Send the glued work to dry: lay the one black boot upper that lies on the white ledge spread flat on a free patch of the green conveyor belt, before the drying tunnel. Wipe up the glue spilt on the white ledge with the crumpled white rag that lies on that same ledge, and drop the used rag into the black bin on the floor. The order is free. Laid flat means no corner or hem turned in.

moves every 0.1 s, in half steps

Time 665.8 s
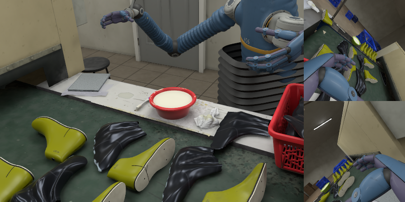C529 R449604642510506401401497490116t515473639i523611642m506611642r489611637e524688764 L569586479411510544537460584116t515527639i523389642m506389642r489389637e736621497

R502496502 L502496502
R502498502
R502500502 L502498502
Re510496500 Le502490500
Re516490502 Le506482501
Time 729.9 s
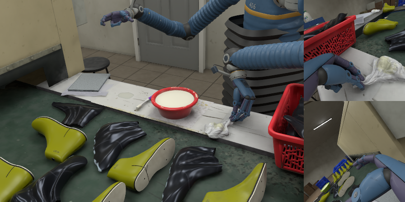C529 R449604642510506401401497490116t515473639i524611642m506611642r491531574e547661769 L566670511468591475442502582000t514469644i524455643m507455642r491465560e637579456

R507498491502500500500t500503501i500497500m500497500 Lt501496500i499502498m500500499r500500501
R517500468504500501500t500506502i500493500m500493500 Lt501506501i501490500m500488501r500502505
R527502442508500501500t500509502i500490500m500490500 Lt501518500i500479500m500483500r500502507
R537504419512500504500t500511502i500490500m500489500 Lt501522500i500479500m500479500r500501507
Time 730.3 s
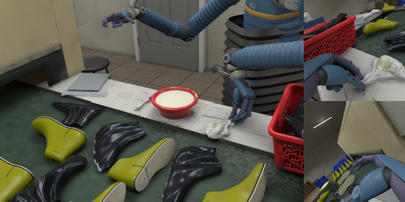C529 R452605635510509401401497490111t515478640i524604642m506604642r491531570e545663765 L566670511468591475442502582014t515475645i525446643m507445643r491467564e637579456

R545504406514500504500t500510503i500490500m500489500 L502496500t500517499i499483499m500481500r500501506
R548504402514500502500t500510502i500489500m500489500e481528418 Li499489499m500488500r500501504
R548504400514500502500t500512500i500489500m500489500
R546504400514500502500t500511499i500489500m500489500
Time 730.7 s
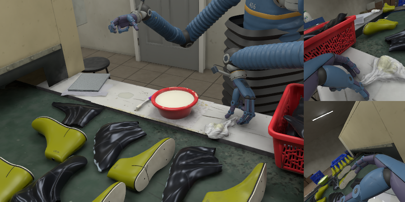C529 R461607614509519402401496490082t515493644i524590642m506590642r491531570e541668749 L566670511468591475442502582049t515491644i523427642m507426642r491468570e638579456

R546504402514500504500t500507499i500489500m500489500 L500484498
R548504402514500504500i500489500m500489500 L500464488
R548506400514500502500t500503498i500489500m500489500e484514406 L497446479
R548504400516500502500t500505498i500495500m500495500e485510402 L494438475500502502500
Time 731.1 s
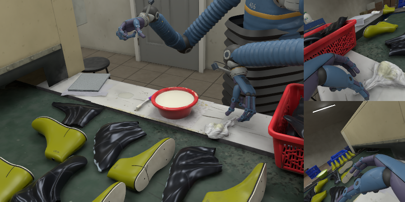C529 R470609595509528404401495489065t515497644i524578642m506578642r491531570e537671731 L565666509468591475442502582050t515491644i523426642m507426642r491468571e643578456

R546504400516500502500t500505500i500496500m500496500 L484434471500506502500
R546506400514500504500t500507501 L473430467500512502500
R548508402514500504500 L455428465500518502500
R552508403514502502500t500505501e461470437 L439424462499526504500
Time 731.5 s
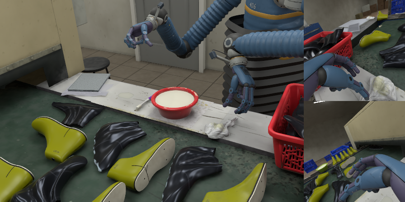C529 R480612573508538408401494489053t515504643i524572642m506572642r491531570e534671712 L561652502466591478447501585050t515491644i523426642m507426642r491468571e653575456

R555510405516502502500t500505500e435440463 L430422459497532506500
R559514410516502502500t500502501i500498500m500499500e423420472 L428422458497532506500
R554514426514502502500t500506501i499496499m500496499r500501498e433424473 L437430464499528506500
R543510446510502502500t500501500i499500500m501500500r500500501e438424484 L453446474499522504500
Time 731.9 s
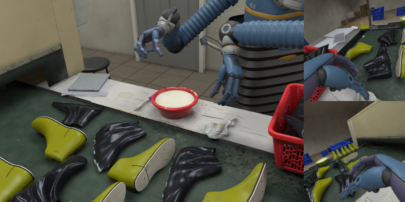C529 R491615553506548412401493489047t515509644i524571642m506572642r491531570e521657705 L546637493460590485467501594050t515491644i523426642m507426642r491468571e659573456

R535508461508500501500i500502500r500500501e422394504 L466462483497516504500
R529506468508500501500e411366512 L470466483497514504500
R527506472508500501500m500501500e423366500 L470464483499514504500
R540514462510502500500e435372474 L463456478499516504500
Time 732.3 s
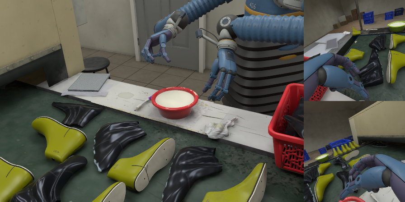C529 R498618544504553415401492490047t515510644i524572642m507572642r491531571e505633706 L538629489456589490479501598050t515491644i523426642m507426642r491468571e661573456

R554520450512504500500e450384442 L450444470499522504500
R566526442514504500500e471412416 L441434464499526504500
R574532439516504501500e489444401 L434426459499530504500
R584536440518506503500e503466391 L429422461499532506500
